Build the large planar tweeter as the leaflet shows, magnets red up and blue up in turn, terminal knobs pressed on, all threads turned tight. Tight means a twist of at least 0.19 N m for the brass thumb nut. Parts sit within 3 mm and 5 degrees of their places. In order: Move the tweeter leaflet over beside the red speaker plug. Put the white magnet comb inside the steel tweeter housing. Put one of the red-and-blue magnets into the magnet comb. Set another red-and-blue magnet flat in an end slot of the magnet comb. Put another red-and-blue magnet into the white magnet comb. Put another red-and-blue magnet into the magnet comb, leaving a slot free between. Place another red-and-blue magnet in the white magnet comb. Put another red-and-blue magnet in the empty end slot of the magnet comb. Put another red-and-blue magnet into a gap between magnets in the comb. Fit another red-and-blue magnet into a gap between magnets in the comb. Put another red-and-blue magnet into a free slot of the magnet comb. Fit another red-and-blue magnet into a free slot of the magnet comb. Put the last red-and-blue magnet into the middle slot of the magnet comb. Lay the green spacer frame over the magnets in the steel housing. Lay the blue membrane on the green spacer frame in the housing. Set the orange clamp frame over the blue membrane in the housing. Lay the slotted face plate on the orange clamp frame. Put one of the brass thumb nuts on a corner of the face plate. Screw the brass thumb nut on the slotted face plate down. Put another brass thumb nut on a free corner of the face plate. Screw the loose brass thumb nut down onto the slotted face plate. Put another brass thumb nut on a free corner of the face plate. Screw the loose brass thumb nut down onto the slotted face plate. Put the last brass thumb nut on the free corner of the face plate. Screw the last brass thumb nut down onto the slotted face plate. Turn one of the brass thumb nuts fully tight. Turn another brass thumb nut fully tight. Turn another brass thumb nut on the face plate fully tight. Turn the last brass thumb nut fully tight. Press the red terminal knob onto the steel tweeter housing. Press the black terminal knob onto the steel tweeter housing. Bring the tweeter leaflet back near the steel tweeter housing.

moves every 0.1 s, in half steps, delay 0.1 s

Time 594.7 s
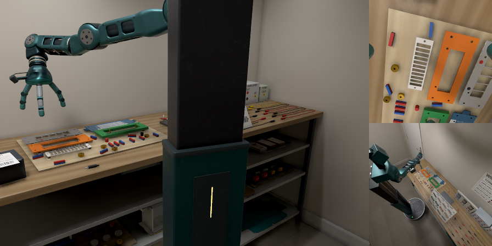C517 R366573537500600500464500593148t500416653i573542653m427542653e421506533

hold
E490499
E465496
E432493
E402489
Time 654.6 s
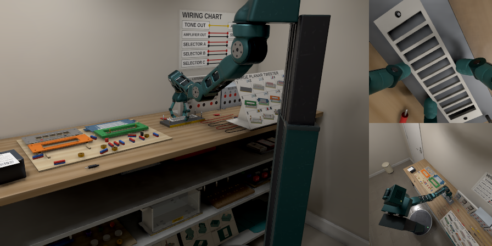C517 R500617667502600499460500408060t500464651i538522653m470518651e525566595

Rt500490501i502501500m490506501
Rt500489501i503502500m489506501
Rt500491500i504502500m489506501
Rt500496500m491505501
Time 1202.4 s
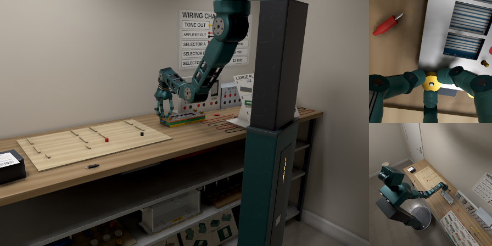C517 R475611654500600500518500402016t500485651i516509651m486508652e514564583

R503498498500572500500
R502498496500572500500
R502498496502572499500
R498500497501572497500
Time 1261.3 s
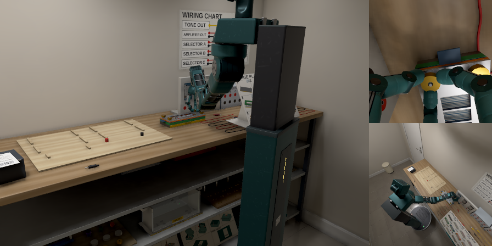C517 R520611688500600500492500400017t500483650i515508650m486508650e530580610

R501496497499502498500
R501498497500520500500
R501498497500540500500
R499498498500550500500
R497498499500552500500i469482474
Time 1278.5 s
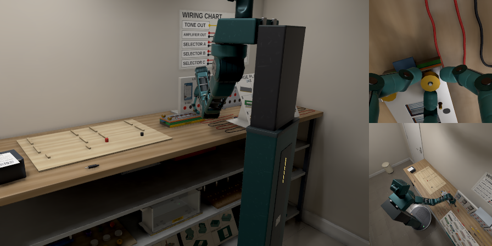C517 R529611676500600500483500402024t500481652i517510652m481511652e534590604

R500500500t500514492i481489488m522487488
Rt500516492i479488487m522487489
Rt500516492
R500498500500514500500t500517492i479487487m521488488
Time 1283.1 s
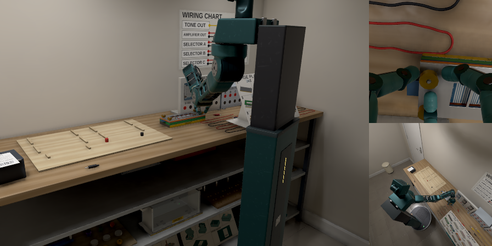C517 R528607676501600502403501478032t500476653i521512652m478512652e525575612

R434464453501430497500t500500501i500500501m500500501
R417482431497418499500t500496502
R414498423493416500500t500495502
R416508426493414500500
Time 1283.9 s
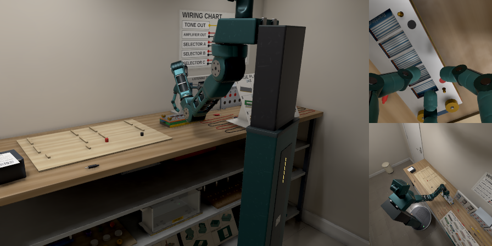C517 R500604654501600500469500405030t500477653i520511653m479512653e515592595

hold
hold
hold
R500502500
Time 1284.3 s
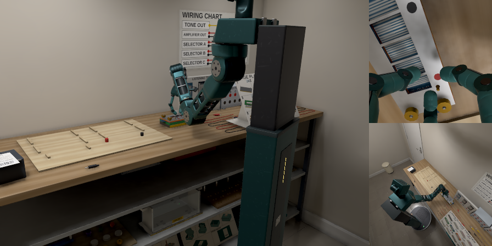C517 R498606652500600500478500402030t500477653i520511653m479512653e515594593

hold
Re503496493
Re505490489
Re507488488
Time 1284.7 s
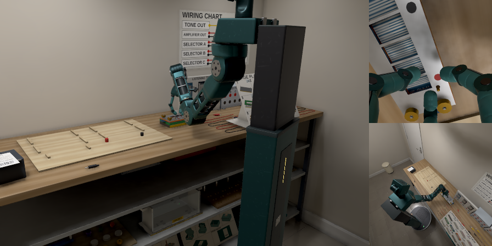C517 R497606652500600499478500403030t500477653i520511653m479512653e516593592

Re507488488
Re507486486
R500502500e509482484
Re509478482
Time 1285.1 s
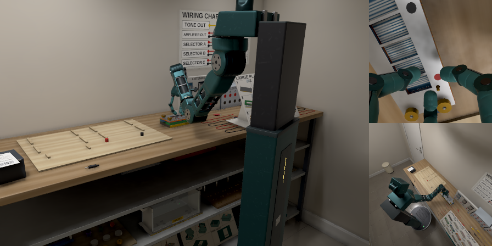C517 R497606652500600499478500403030t500477653i520511653m479512653e517589589

Re509476482
Re509476482
Re509474482
Re509472482
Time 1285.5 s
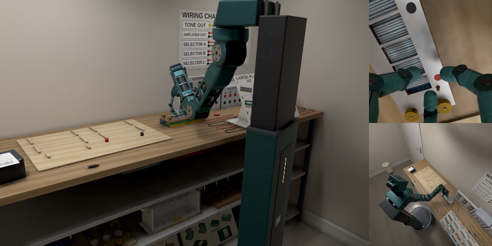C517 R498606652500600499478499403030t500477653i520511653m479512653e519584586

Re508472483
Re509472484
Re507472486
Re507472486
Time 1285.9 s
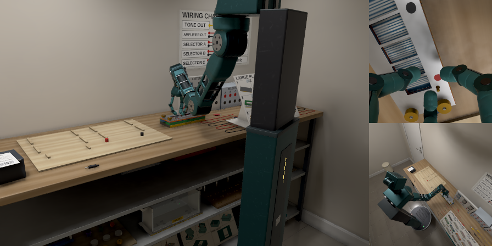C517 R498606652500600499478499403030t500477653i520511653m479512653e521577583

Re507470486
R500498500e507472488
Re505476489
Re504482492
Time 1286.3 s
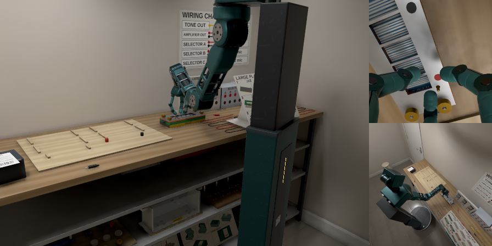C517 R498606652500600499478499403030t500477653i520511653m479512653e522571580

R500498500e503484493
Re502488496
hold
hold
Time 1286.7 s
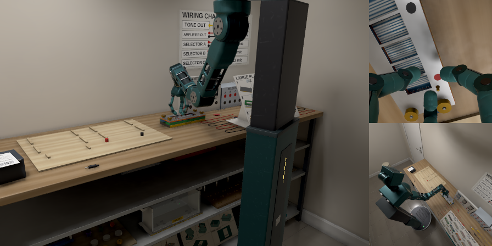C517 R498606652500600499478499403030t500477653i520511653m479512653e522569579

hold
hold
R490490492500488500500
R476482482500474500500
R456486467500454500500
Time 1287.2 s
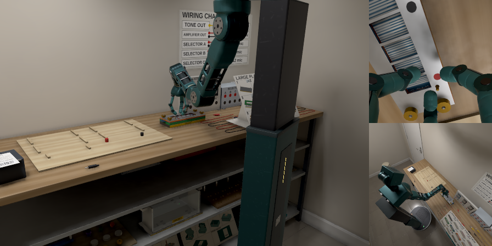C517 R496605651500600500484500401030t500477653i520511653m479512653e522569579

R444494456501440502500
R450498462501446502500
R463500474501460502500
R479500487500478500500
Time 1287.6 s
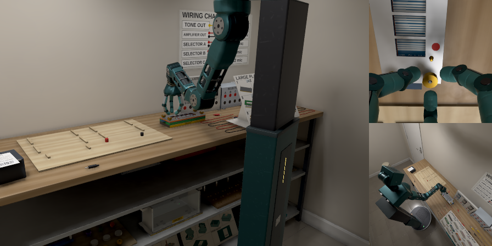C517 R486604643500600500522500402030t500477653i520511653m479512653e522571574

hold
R500500500
hold
R500502500
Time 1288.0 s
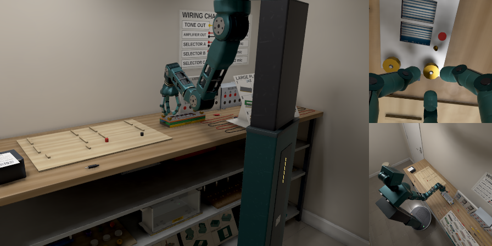C517 R484604642500600500528500404030t500477653i520511653m479512653e522571574

R502514499
R503526498498500501500
R502530499
R500528500
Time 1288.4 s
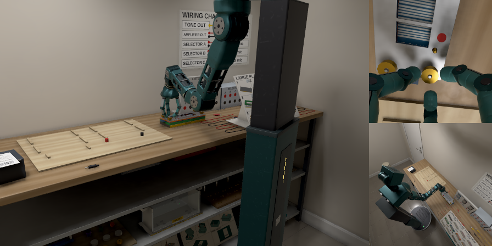C517 R484608642500600499528500404030t500477653i520511653m479512653e523572572

R500516500
R500504500
R500500500
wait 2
R500502500
hold
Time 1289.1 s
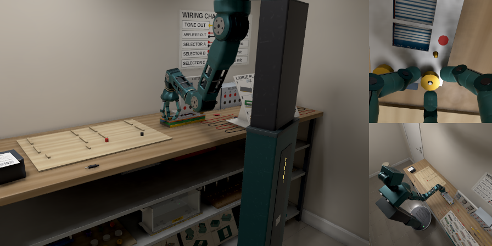C517 R484611642500600500528500404030t500477653i520511653m479512653e523572572

R500502500
Rt500503500i497498500m503498500
Rt500505500i495497500m505497500
Rt500505500
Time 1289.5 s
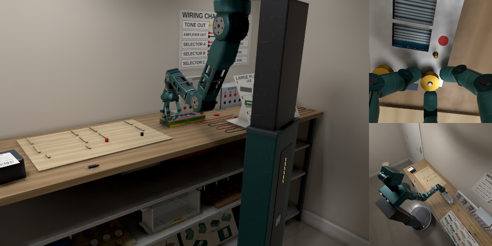C517 R484611642500600500528500404025t500479653i518510653m482511653e523572572

Rt500505500i495497500m505497500
Rt500506497i492496496m508495496
Rt500518490i477487485m523487485
R500502500500504500500t500528482i466480471m535480471
R500500500501522502500t500531479i463479467m537478467
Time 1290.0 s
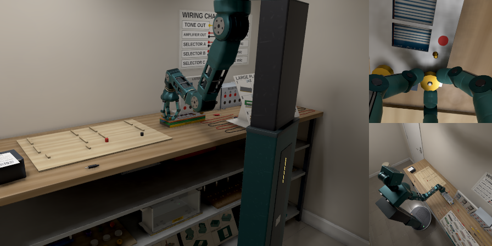C517 R484611642500600500528500404018t500482652i514508652m485509652e523572572

R500500500500542500500i464479468
R498500501500552500500i464479469m536479469
R500500500500556500500
R500500500500556500500t500530481
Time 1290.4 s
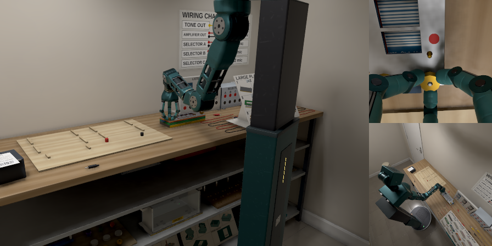C517 R484611642499600500497500400017t500483651i514508651m485508652e520571572

R500500500499554498500
R502500499499554498500
R501500497500556500500
R501500497500556500500
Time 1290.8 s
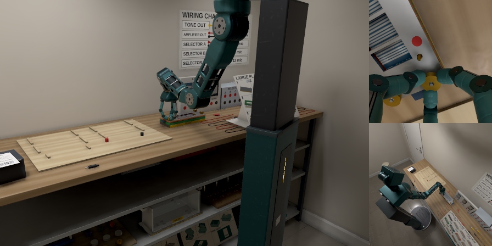C517 R484611642500600500458500409016t500484651i515509652m486508651e515568576

R501500497500554500500
R501500497500554500500
R499500496500552500500
R499500496499534498500
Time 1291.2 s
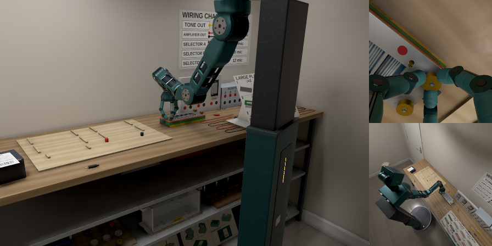C517 R484611643499600500426500433016t500485651i515509652m486508651e512564580

hold
Rt500527482i463479467m537480468
hold
Rt500521487i470483477m530484478
Rt500508496i489493494m512494494
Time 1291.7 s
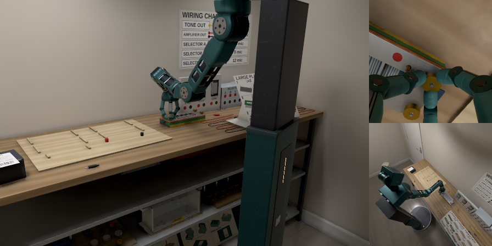C517 R485611642500600500419500441016t500485651i515509652m485509652e511564581

Rt500499500i500500501m500500501
Rt500499500i501501500m499500500
Rt500499500i502501500m499500500
Rt500499499i502501499m499501499
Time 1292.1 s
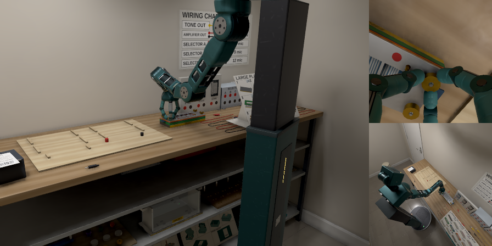C517 R484611642500600500419500441021t500482651i516509652m483510652e511564581

Rt500498499i502501499m498501499
Ri502501500m498501500
Rm498501500
hold
Rt500501500
hold
Rm500500501
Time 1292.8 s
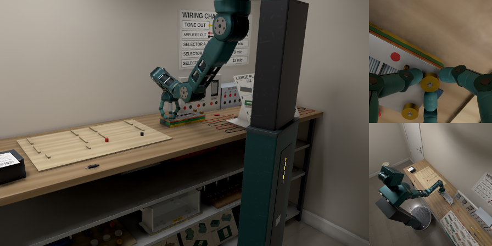C517 R484611642500600500419500441026t500480651i518511652m481511652e511564581

R497496499t500498502
R490478492501494502500t500500501i496498499m504498499
R478462481501486502500t500506498i489494495m510494495
R453466455500468500500t500500501i501501501m499500500
R430480432499452498500t500497501
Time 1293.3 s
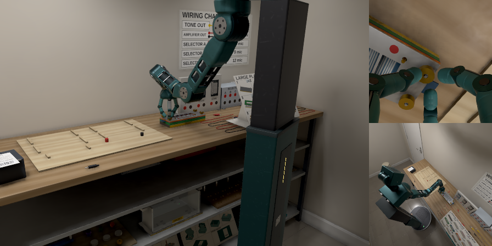C517 R481606639499600500424500435015t500482651i513507649m486508650e509565577

R416490422500446500500
R413494421500444500500
R416500422500444500500
R416500422500444500500
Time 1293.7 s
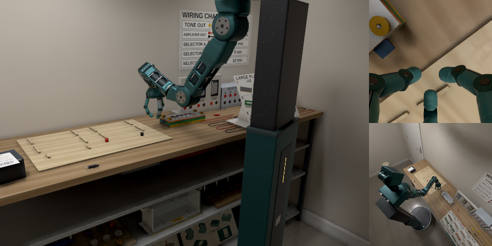C517 R462604622500600500457500410027t500477652i519511653m481511652e505567567

R416500422498444501500
R416500422498444501500
R416500422501444502500
R416500422501444502500
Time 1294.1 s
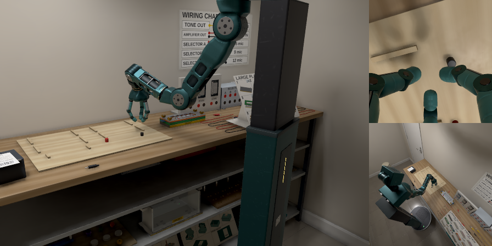C517 R444604605500600500498500400028t500477652i519511653m481511652e500567559

R416500422498444501500
R414502423498446501500
R417510423498446501500
R423518429498448501500
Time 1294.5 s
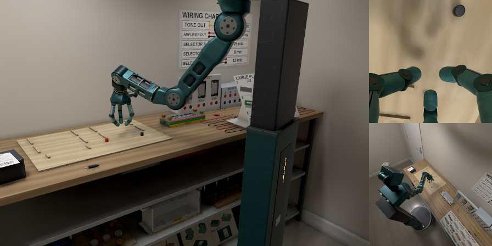C517 R425604588500600500540500408028t500477652i519511653m481511652e492563553

R444528449499462503500
R467532469499480503500
R487522487499492503500
hold
